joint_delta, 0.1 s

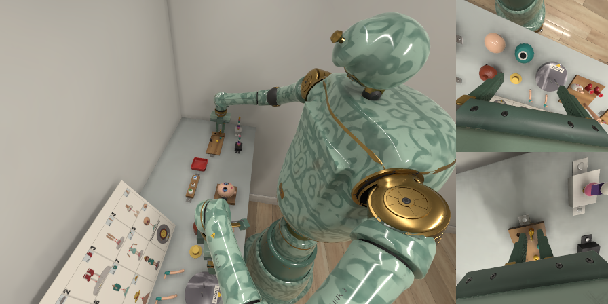R joints 16 53 -14 66 84 -93 -65, 375 -564 890, 0 0 -100, -99 14 0, 22. L joints 64 44 -83 115 100 -106 104, 371 178 1006, -1 0 -100, 0 100 0, 110. Torso joints 473. Base. Camera 359 430 1675, -3 -72 -70, -100 -1 5

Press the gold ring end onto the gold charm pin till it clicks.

R500500500500500499501500 B500500500
